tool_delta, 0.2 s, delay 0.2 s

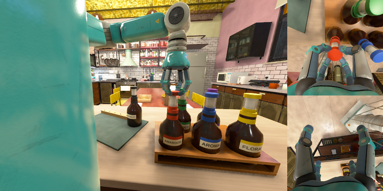R 350 -9 -229, 0 100 0, -51 0 86, 126, tips 0 -73 123, 72 0 123, 0 72 123, -72 0 123. L 104 54 326, 0 100 0, 73 0 69, 30, tips 0 21 122, 21 0 122, 0 -22 122, -22 0 122. Base. Head 59 12. Camera 295, 0 20 98, 100 0 0

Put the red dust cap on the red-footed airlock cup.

Rt500500500i500500500m500500500r500500500 L501499515500500500485t500470480i460500468m502541466r540500470 B500500500
